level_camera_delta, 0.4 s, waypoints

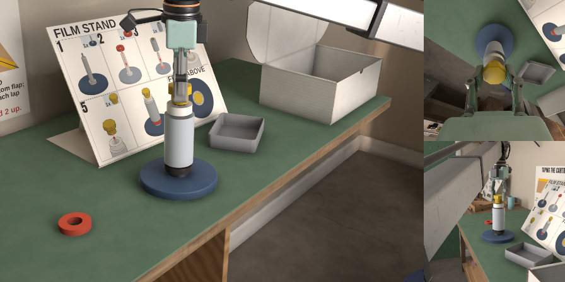R -45 329 914, 0 100 0, -7 0 100, 43. Camera 522, 2 43 90, 100 -4 0

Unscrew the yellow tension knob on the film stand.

R499501501500529500514
